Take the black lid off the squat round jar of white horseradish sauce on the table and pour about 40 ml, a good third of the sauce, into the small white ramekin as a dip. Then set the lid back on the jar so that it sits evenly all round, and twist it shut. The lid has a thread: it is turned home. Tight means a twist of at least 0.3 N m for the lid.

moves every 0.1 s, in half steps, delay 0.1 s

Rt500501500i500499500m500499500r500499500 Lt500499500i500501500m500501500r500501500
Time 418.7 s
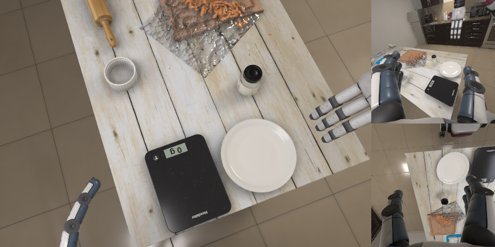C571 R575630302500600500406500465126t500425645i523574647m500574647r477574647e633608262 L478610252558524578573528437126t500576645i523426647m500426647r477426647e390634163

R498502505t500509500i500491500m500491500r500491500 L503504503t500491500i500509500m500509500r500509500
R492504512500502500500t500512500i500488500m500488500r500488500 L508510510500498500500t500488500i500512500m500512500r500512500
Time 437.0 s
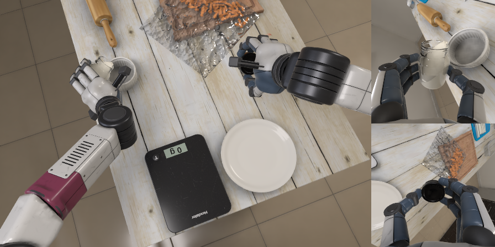C571 R532649337477581554509446584043t500469644i523520646m500530646r477519646e618626283 L437682345457550575563576484052t500535644i523465646m500466646r477467646e433620235

L502494499489500515500
L503496501491500514500
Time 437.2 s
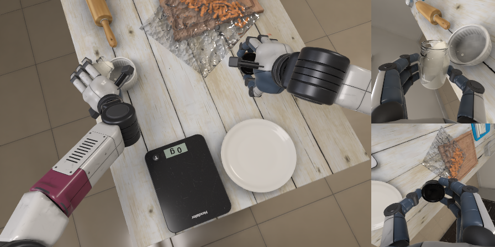C571 R532649337477581554509446584043t500469644i523520646m500530646r477519646e618626283 L437681345454551572557580480052t500535644i523465646m500466646r477467646e435619236

L503496501490500513500
L502494499492500512500
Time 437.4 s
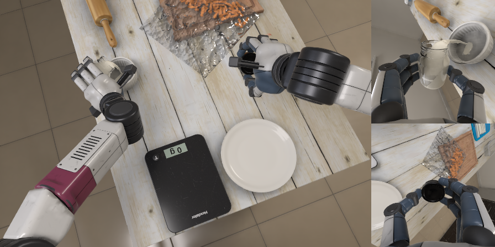C571 R532649337477581554509446584043t500469644i523520646m500530646r477519646e618626283 L437681345451551571553582477052t500535644i523465646m500466646r477467646e438619237

L502494499494500511500
L500496500493500509500
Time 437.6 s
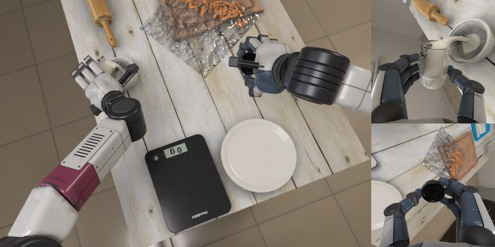C571 R532649337477581554509446584043t500469644i523520646m500530646r477519646e618626283 L437680345449551569549583474052t500535644i523465646m500466646r477467646e440619237

L501496502494500507500
hold
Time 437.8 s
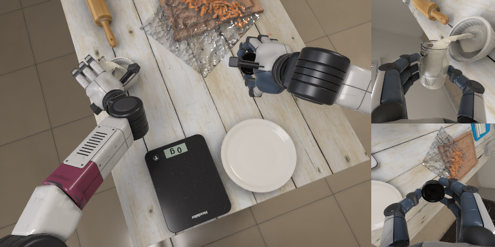C571 R532649337477581554509446584043t500469644i523520646m500530646r477519646e618626283 L437680345447552568547584472052t500535644i523465646m500466646r477467646e441619238

hold
hold
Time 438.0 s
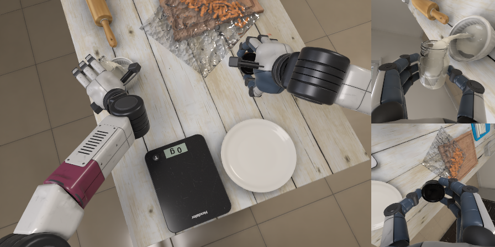C571 R532649337477581554509446584043t500469644i523520646m500530646r477519646e618626283 L437680345447552567546584472052t500535644i523465646m500466646r477467646e442619238

hold
hold
